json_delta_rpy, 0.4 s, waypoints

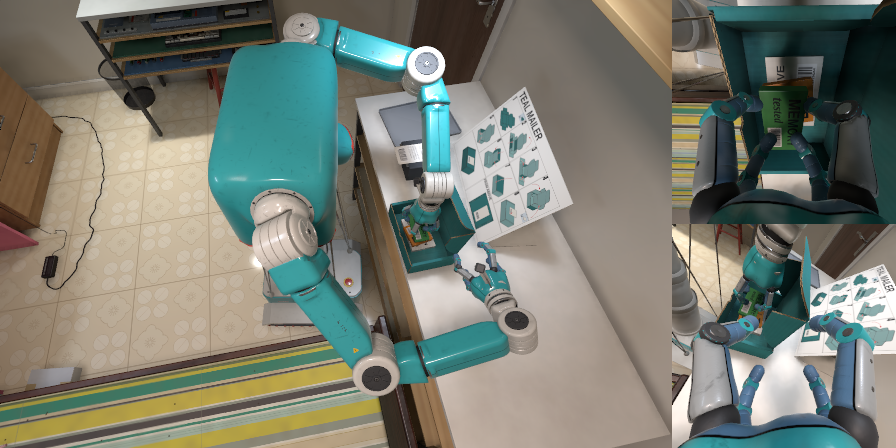R 466 -233 217, -9 88 -47, 97 -2 -22, 74, tips 0 -44 123, 44 0 123, 0 44 123, -44 0 123. L 376 -69 88, 0 -1 -100, 55 84 -1, 44, tips 0 36 123, 38 0 123, 0 -21 119, -20 0 119. Base. Camera 135 -542 1014, -1 46 -89, 100 0 -1

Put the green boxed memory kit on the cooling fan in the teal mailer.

{"right": {"position": {"x": -0.1, "y": 0.2, "z": 0.0}, "thumb": {"thumb_x": 0.0, "thumb_y": -0.1, "thumb_z": 0.0}, "index": {"index_x": 0.4, "index_y": 0.0, "index_z": 0.0}, "middle": {"middle_x": 0.0, "middle_y": 1.0, "middle_z": 0.3}, "ring": {"ring_x": 0.6, "ring_y": 0.0, "ring_z": 0.0}}, "left": {"position": {"x": 3.0, "y": 5.9, "z": -31.2}, "rotation": {"roll": -6.3, "pitch": -1.1, "yaw": 0.0}, "grip": 0.23, "thumb": {"thumb_x": 0.0, "thumb_y": -12.4, "thumb_z": -3.5}, "index": {"index_x": -19.6, "index_y": 0.0, "index_z": -5.3}, "middle": {"middle_x": 0.0, "middle_y": -0.1, "middle_z": 0.1}, "ring": {"ring_x": 0.3, "ring_y": 0.0, "ring_z": -0.3}}, "base": {"forward": 0.1, "left": 0.0, "turn_left": 0.0}}
